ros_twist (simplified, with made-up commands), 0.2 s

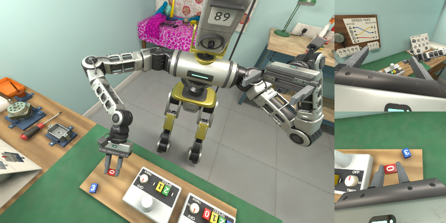R 560 -225 79, 71 6 -70, 8 -100 0, 31. L 350 172 445, 77 -63 -7, -62 -74 -25, 110. Base. Camera 711 -8 678, -65 -13 -75, -28 96 8

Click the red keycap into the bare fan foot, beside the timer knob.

right_twist: {linear: {x: -0.017, y: 0.144, z: 0.048}, angular: {x: 0.00, y: 0.02, z: 1.34}}
right_gripper: {position: 0.000}
left_twist: {linear: {x: 0.000, y: 0.000, z: 0.000}, angular: {x: 0.00, y: 0.00, z: 0.00}}
left_gripper: {position: 0.110}
cmd_vel: {linear: {x: 0.000, y: 0.000}, angular: {z: 0.00}}
